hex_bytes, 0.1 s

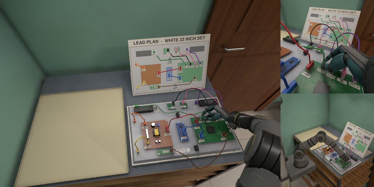R 304 696 371, -64 77 0, -13 -11 98, 1, tips 14 31 104, 14 50 105, 5 38 53. Base. Camera 1601, 0 81 59, 100 0 0

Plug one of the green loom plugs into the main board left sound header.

800800800800800800FFF800800800800800800800800800800800800
